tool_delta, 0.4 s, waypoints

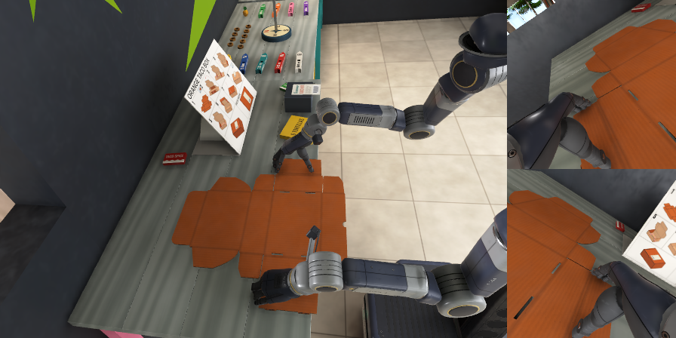R 36 855 840, 0 98 -17, -99 3 16, 96, tips 15 -12 123, 21 106 124, 4 107 125, -12 106 121, -28 104 102. L -31 855 409, 6 98 17, 99 -3 -16, 96, tips 15 12 123, 21 -106 124, 4 -107 125, -12 -107 122, -28 -104 102. Base. Camera 874, -9 70 71, 99 12 0

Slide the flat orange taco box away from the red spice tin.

R505482485503500500500t500500500i500500500m499494501r500500500 L501518484497500500500t500500500m500504501r500500500 B500500500
